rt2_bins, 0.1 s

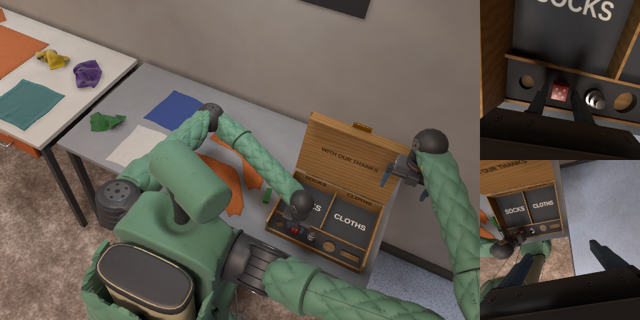R 466 -543 1256, 0 0 -100, 0 -100 0, 110. L 446 -265 842, 9 -1 -100, -5 -100 0, 42. Base. Camera -404 -351 2258, 58 24 -78, 42 -91 4

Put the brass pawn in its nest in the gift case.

0 128 128 128 128 128 128 0 128 128 142 128 128 128 157 128 128 128
